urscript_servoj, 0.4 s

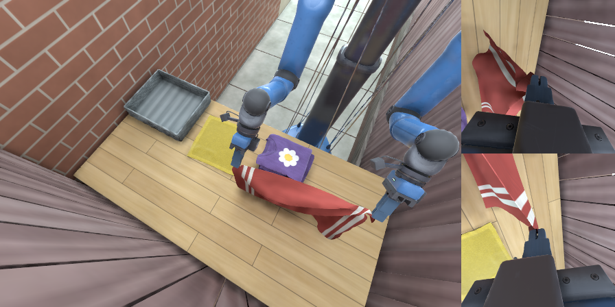R joints 1 13 115 1 -95 -91, 594 -220 305, 54 1 -84, 84 1 54, 2. L joints -1 4 131 -1 -89 91, 552 212 352, 71 0 -70, 70 1 71, 2. Torso joints 807. Base. Camera 828 -82 977, -34 -23 -91, -50 86 -3
servoj([0.0157, 0.2332, 1.9997, 0.0172, -1.6596, -1.5923]) # right
rq_move(250) # right
servoj([-0.0138, 0.0694, 2.2840, -0.0124, -1.5601, 1.5885]) # left
rq_move(250) # left
set_torso([0.807])
set_base([0.000, 0.000, 0.0000])

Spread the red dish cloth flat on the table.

servoj([0.0169, 0.2477, 1.9518, 0.0174, -1.6346, -1.5940]) # right
rq_move(241) # right
servoj([-0.0069, 0.1112, 2.1944, -0.0068, -1.5360, 1.5843]) # left
rq_move(246) # left
set_base([0.000, 0.000, 0.0002])
